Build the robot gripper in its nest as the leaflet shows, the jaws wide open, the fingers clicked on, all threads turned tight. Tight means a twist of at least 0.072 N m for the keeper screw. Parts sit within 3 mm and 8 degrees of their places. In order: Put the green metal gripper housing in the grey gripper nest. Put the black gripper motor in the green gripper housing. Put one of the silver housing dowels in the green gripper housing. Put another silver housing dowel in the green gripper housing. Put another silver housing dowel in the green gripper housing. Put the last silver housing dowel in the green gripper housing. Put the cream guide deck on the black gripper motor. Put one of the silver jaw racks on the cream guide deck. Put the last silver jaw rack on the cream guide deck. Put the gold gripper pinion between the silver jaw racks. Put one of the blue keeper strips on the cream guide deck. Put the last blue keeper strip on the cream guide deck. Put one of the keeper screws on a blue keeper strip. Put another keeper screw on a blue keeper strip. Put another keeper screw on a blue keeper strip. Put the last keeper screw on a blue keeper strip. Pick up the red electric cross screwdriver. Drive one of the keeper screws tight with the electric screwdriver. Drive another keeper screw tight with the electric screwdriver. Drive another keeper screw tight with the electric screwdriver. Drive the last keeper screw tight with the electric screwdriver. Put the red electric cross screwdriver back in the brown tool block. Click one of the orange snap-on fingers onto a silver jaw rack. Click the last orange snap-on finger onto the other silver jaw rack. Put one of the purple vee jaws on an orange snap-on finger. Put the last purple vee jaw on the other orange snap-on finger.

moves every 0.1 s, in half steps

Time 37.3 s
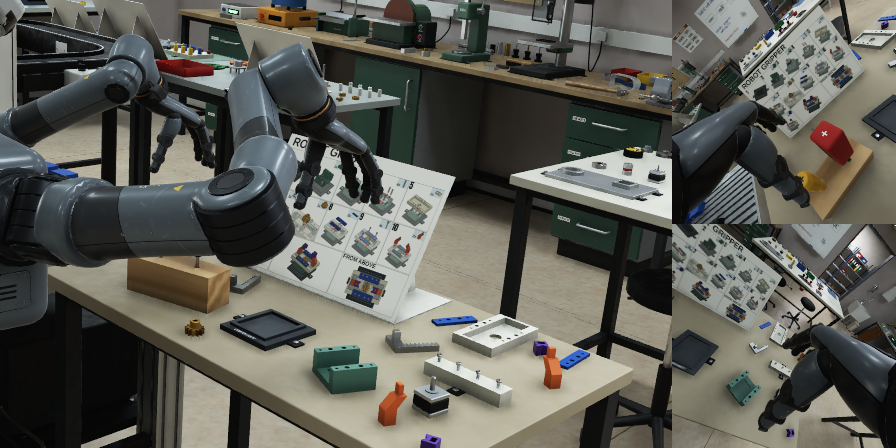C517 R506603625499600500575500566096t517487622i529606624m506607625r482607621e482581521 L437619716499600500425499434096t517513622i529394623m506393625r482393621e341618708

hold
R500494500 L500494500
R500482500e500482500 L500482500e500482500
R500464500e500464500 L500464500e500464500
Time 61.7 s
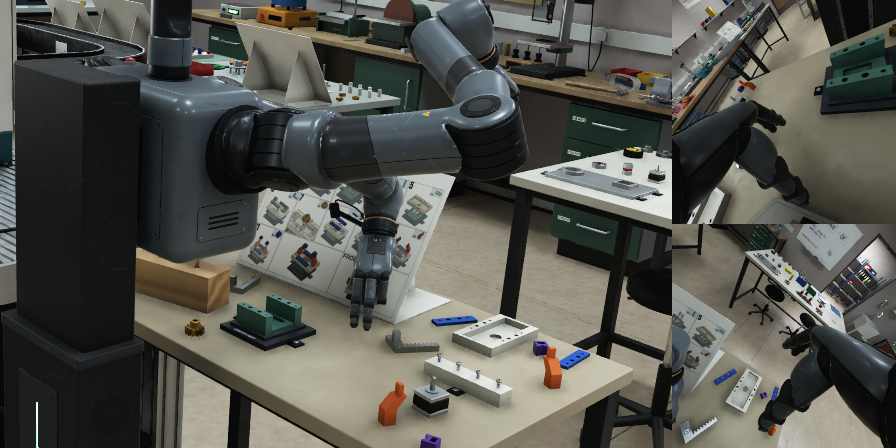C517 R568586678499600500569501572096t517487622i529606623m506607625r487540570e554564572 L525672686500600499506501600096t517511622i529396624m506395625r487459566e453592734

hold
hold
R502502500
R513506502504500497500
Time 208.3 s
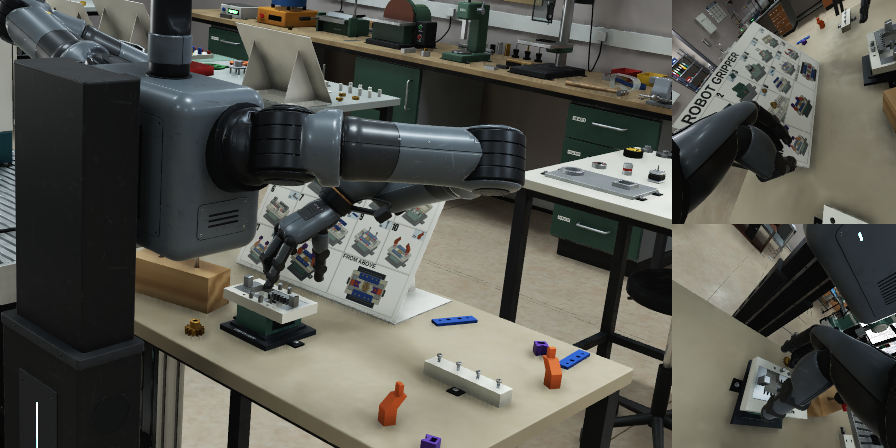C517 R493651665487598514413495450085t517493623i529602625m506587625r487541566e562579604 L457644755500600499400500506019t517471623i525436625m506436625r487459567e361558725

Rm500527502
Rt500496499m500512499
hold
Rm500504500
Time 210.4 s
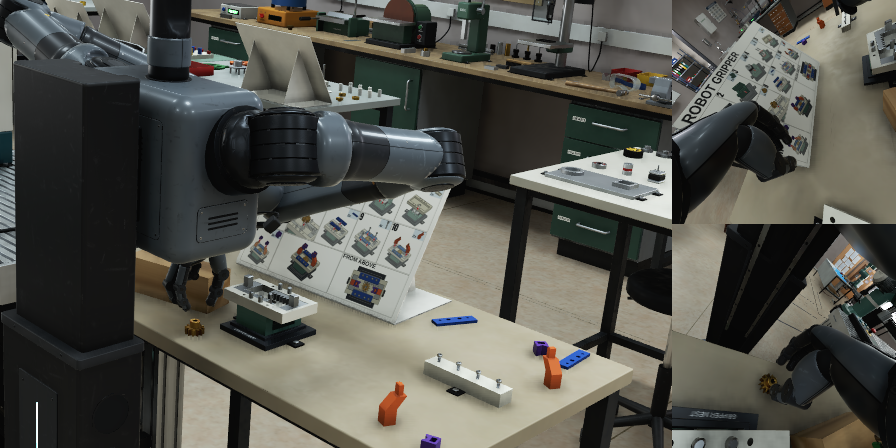C517 R453666666500600499411500454032t517523623i526570624m506572624r487541566e546591645 L457644756500600499400500506019t517471623i525436625m506436625r487459567e360559725

Rt500506499i500497499m500497499r500500498
R500500500t500500501i500501500m500499500r500500501
hold
R500502500
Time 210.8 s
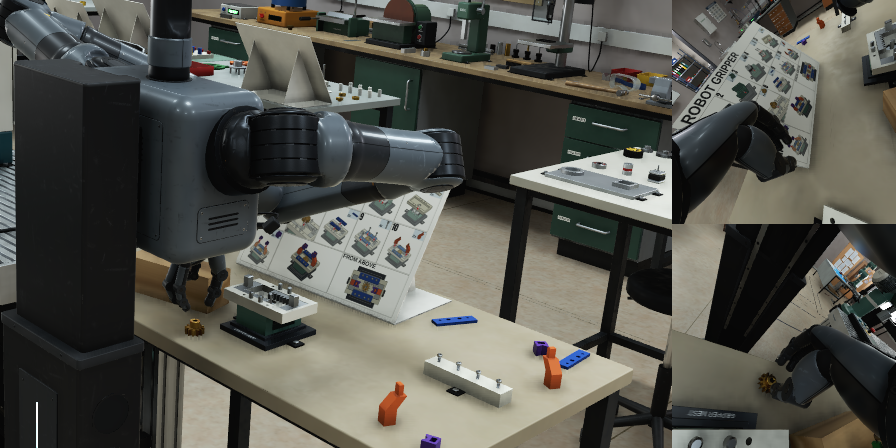C517 R452666667500600500411500454030t517524624i526570625m506571624r487541567e546591645 L457644755500600499400500506019t517471623i525436625m506436625r487459567e360559725

R500510500
R500520500
R500530500
R500534500
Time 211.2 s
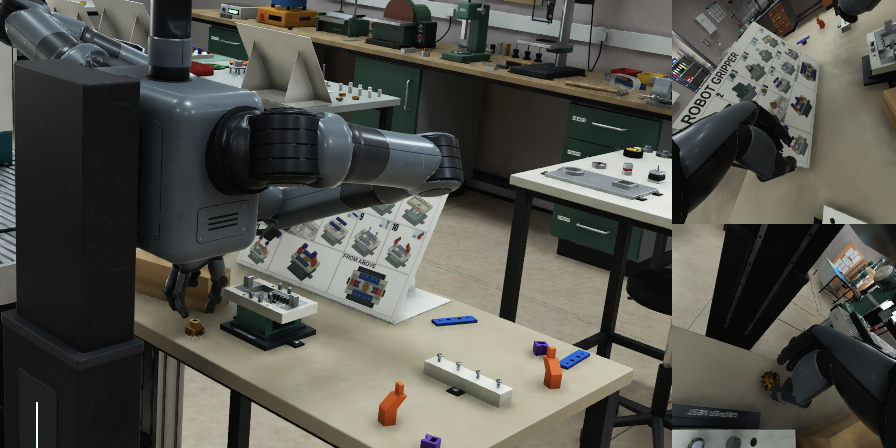C517 R452670667500600499411500454032t517523624i526571625m506571625r487541567e545593646 L457644755500600499400500506019t517471623i525436625m506436625r487459567e360559725

R500526500
R500516500
R500508500
R500504500
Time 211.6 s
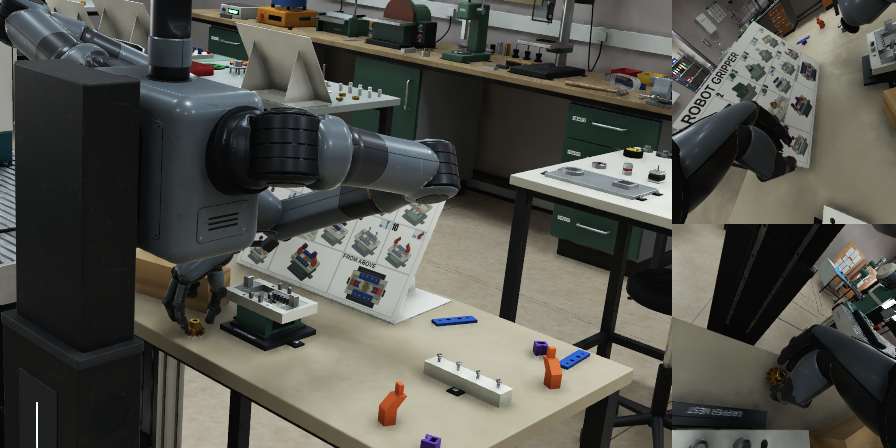C517 R452674667500600500411500454032t517523624i526571625m506571625r487541567e545596646 L457644755500600499400500506019t517471623i525436625m506436625r487459567e360559725

hold
hold
Rt500503500i500497500m500498500
Rt500506500i499494500m500495500
Ri499494500m500495500
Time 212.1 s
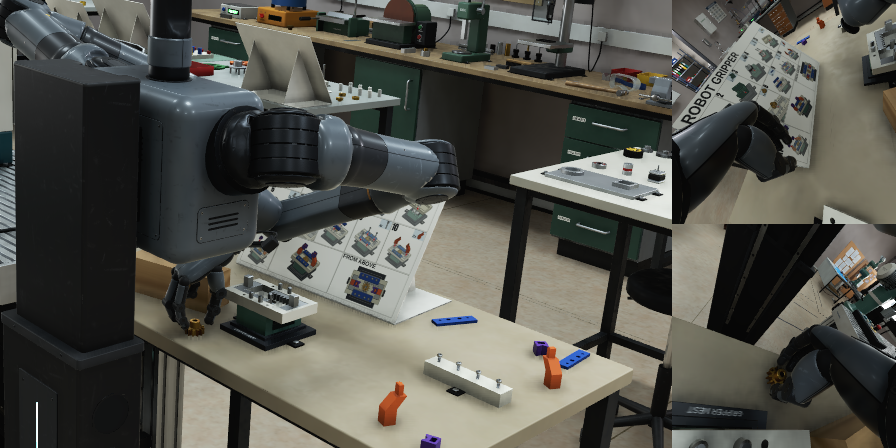C517 R452675667500600500411500454028t517525624i526569625m506569625r487541567e545596646 L457644755500600499400500506019t517471623i525436625m506436625r487459567e360559725

Rt500506500i499494500m500495500
Rt500505500i499493500m500495500
Rt500505500i499493500m500495500
Rt500505500i499493500m500495500
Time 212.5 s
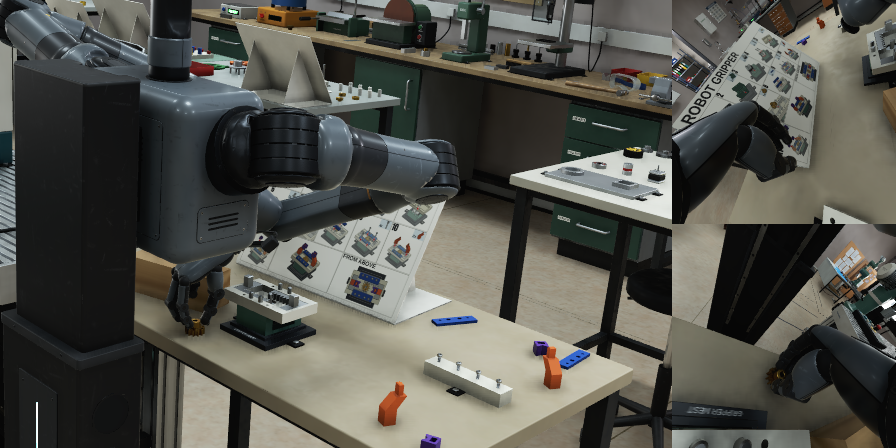C517 R452675667500600500411500454015t517531624i525561625m506563625r487541567e545596646 L457644755500600499400500506019t517471623i525436625m506436625r487459567e360559725

Ri500498500m500495500
Rt500501499i500499499m500495500
Rt500503499i500497499m500499500
Rt501509497i499492498m500498498r500500499
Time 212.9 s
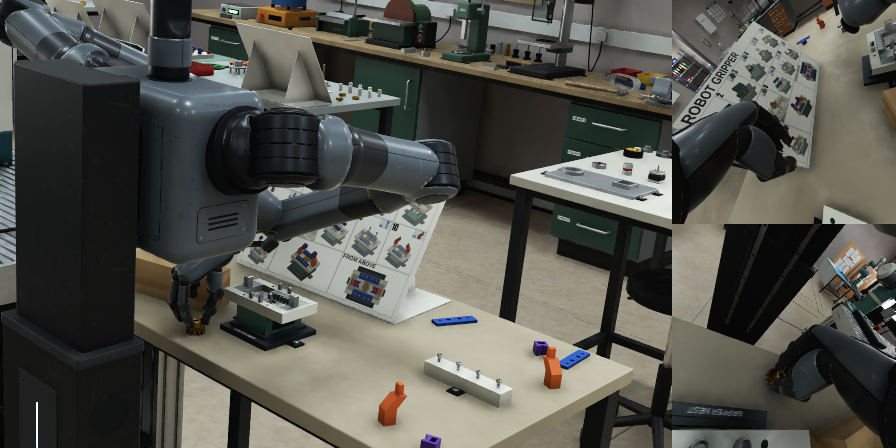C517 R452675667500600500411500454012t517531624i525560625m506559625r487541567e545596646 L457644755500600499400500506019t517471623i525436625m506436625r487459567e360559725

Rt501515496i499490497m500496497r500500497
hold
R500496498t502514496m500495498r500500497
R500492498r500500497
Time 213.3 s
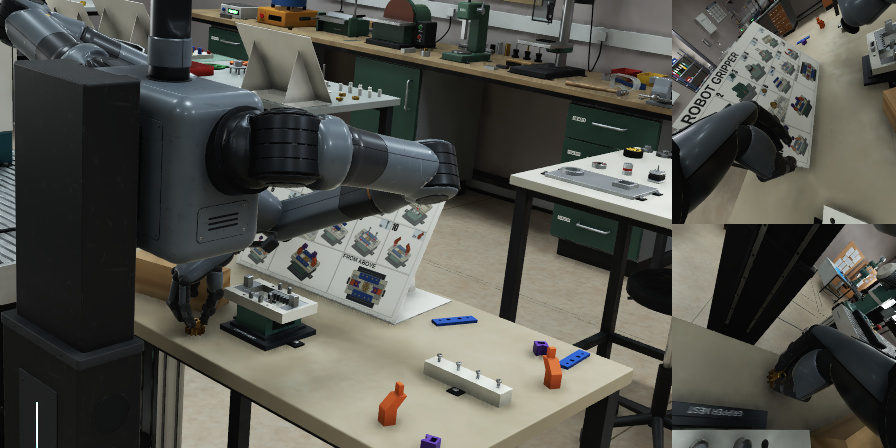C517 R452675667500600500411500454009t516533624i524558625m506559624r487541564e545596646 L457644755500600499400500506019t517471623i525436625m506436625r487459567e360559725

R500488500t503514496m500494498r500500497
R500484500r500500497
R500486500r500500497
Rt503515495i499491497m500494497
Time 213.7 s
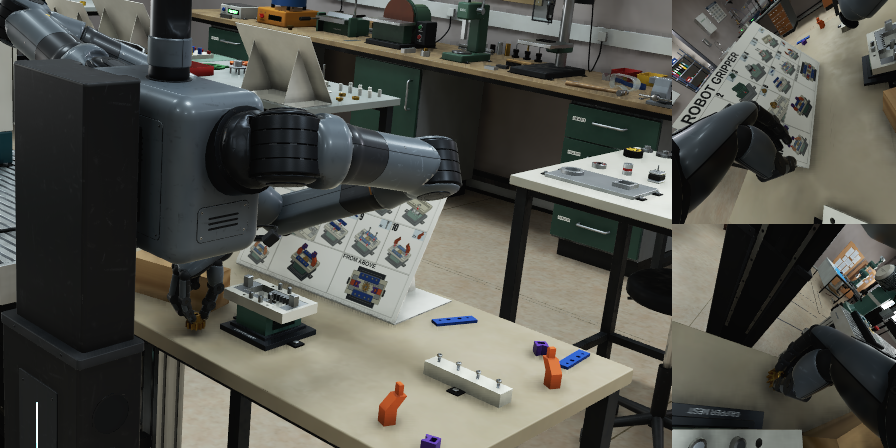C517 R452672667500600500411500454009t516534624i524558625m506559624r487541560e545594646 L457644755500600499400500506019t517471623i525436625m506436625r487459567e360559725

Rt503517495i499490497m500493497r500501497
hold
Rr500501498
R502490500r500501498
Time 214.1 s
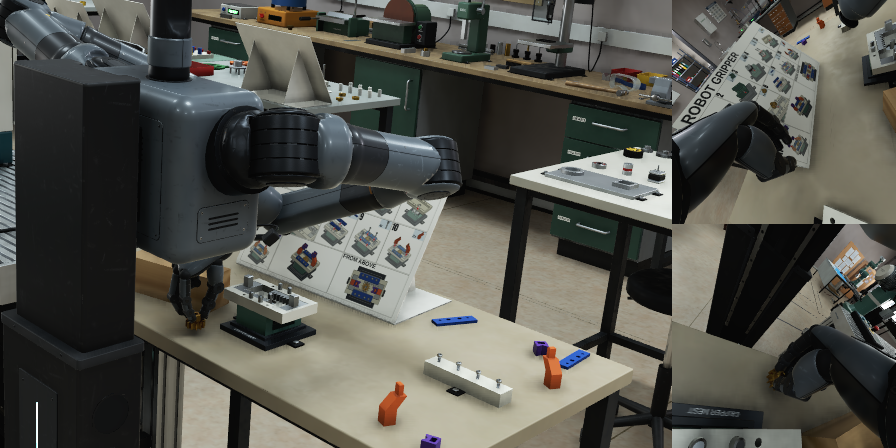C517 R452672667500600500411500454008t516534624i524558625m506559624r487542558e545594646 L457644755500600499400500506019t517471623i525436625m506436625r487459567e360559725

R504476499
R519454505498508500500
R536436510498518500500
R557428512498528502500
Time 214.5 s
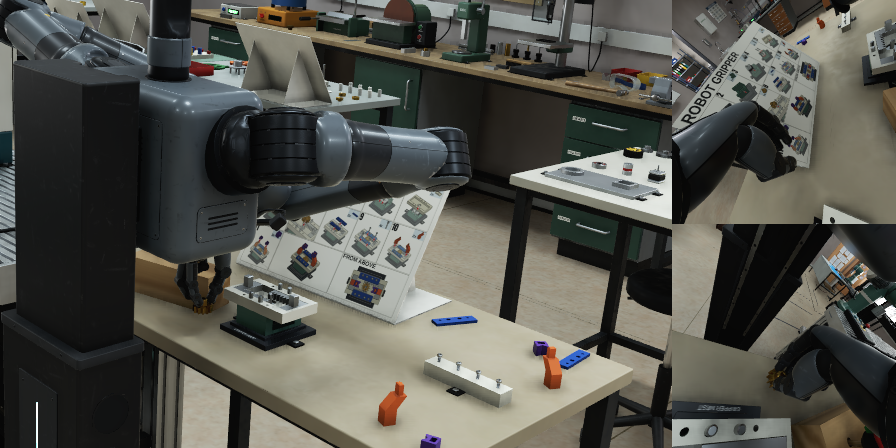C517 R456663668500600499408499460008t516534624i524558626m506559624r486543556e549588641 L457644755500600499400500506019t517471623i525436625m506436625r487459567e360559725

R576428517498536502500
R587434519496542503500
R591442520496542503500
R583472519496540503500
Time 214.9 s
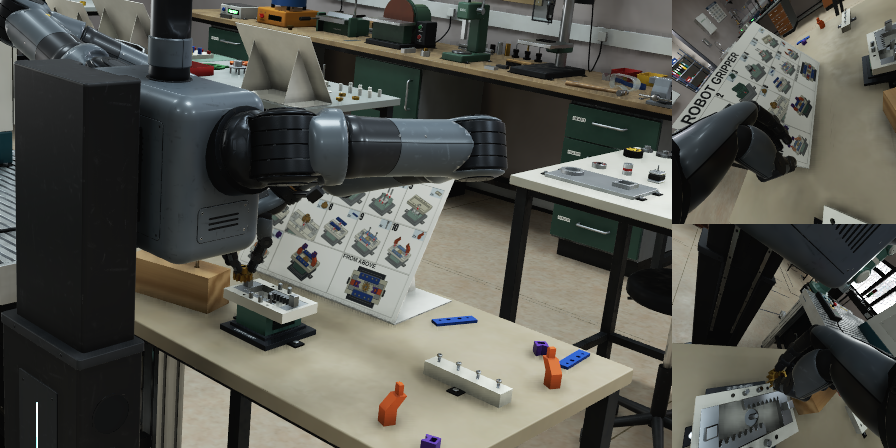C517 R474648672497600498401497488008t516534624i524558626m506559624r486543556e559579621 L457644755500600499400500506019t517471623i525436625m506436625r487459567e360559725

R570504516496534503500
R545526510498522502500
R517536505
R502534502
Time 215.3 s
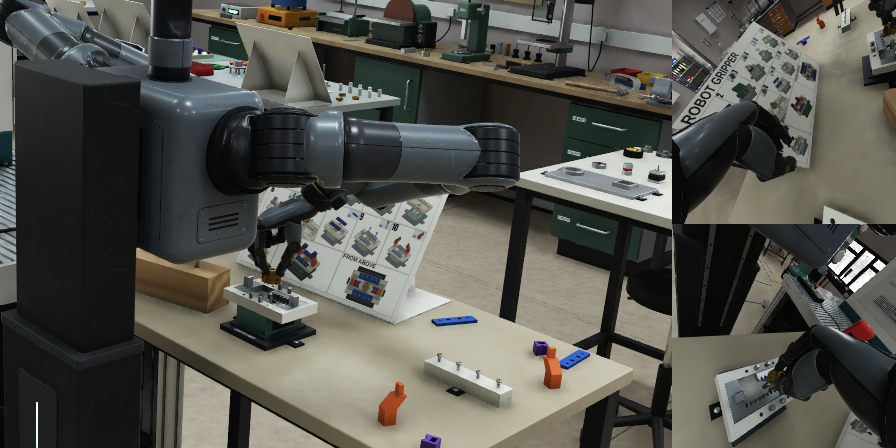C517 R484652675495600497400495505008t516534624i524558626m506559624r486543556e561581612 L457644755500600499400500506019t517471623i525436625m506436625r487459567e360559725

R498524500
R498512498
R500504498
hold
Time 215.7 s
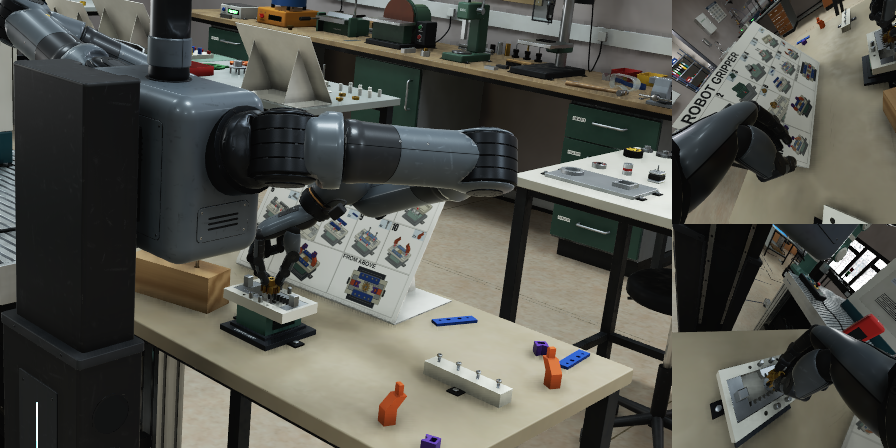C517 R484655675495600497400495505008t516534624i524558626m506559624r486543556e561582613 L457644755500600499400500506019t517471623i525436625m506436625r487459567e360559725

hold
R500502500500502498500
Rt504517494i499489496
R500502500
